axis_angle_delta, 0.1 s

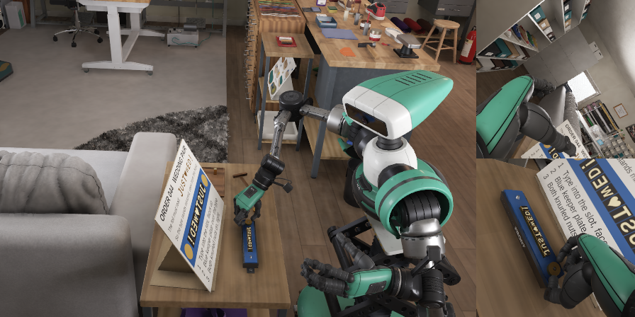R 490 -47 24, -1 0 -100, 85 53 -1, 14, tips 17 26 106, 17 68 107, 6 44 74, -10 41 66, -21 39 60. L 401 446 377, 65 -75 11, -76 -65 1, 96, tips 15 12 123, 21 -106 124, 4 -106 125, -13 -107 122, -28 -104 102. Base. Camera 678 1100 1029, -10 -84 -54, -99 9 6

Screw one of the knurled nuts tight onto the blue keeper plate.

right position: 0.0 0.0 -0.2; rotation: 1.00 0.02 0.06 0.7; gripper: 1.0; thumb: 0.0 0.4 0.0; index: 0.0 -0.5 0.0; middle: 0.0 0.0 0.0; little: 0.0 0.0 0.0
left position: 0.0 0.0 0.0
base: 0.0 0.0 0.0
